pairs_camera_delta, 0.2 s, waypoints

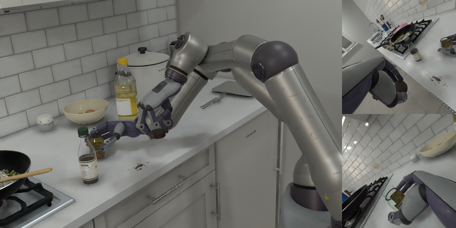R -250 99 1324, -65 57 -50, -70 -20 68, 65, tips 17 11 137, 26 92 138, 5 92 138, -16 93 134. L -40 47 1117, 8 93 36, 87 -24 44, 31, tips 16 -25 137, 24 -72 138, 6 -74 137, -11 -28 71. Camera 1505, -7 -93 -35

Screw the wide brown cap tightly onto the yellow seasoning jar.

R: position x=+0 y=+0 z=+0 grip=+1 thumb thumb_x=+0 thumb_y=+0 thumb_z=+0 index index_x=+0 index_y=+0 index_z=+0 middle middle_x=+0 middle_y=+0 middle_z=+0 ring ring_x=+0 ring_y=+0 ring_z=+0 | L: position x=+9 y=-6 z=-8 rotation rx=-1.0 ry=-8.3 rz=-3.1 grip=-15 thumb thumb_x=+4 thumb_y=-34 thumb_z=-12 index index_x=-1 index_y=+18 index_z=-6 middle middle_x=+0 middle_y=+17 middle_z=-7 ring ring_x=+0 ring_y=+0 ring_z=+0
